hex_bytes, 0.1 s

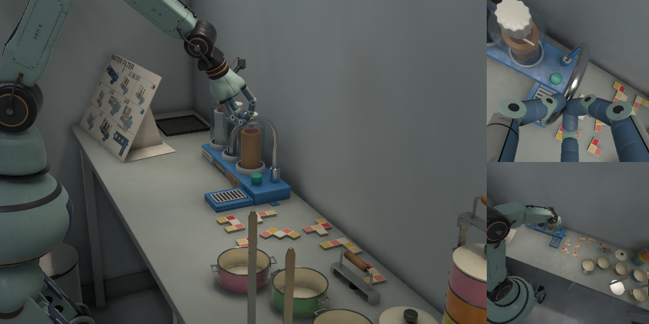R 6 530 1555, 44 88 20, 43 0 -90, 2, tips 0 -11 144, 4 4 140, -8 8 144. Base. Camera 777, 0 39 92, 100 -1 0

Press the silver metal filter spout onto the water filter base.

8028027F4800800800FFF800800800800800800800800800800800800
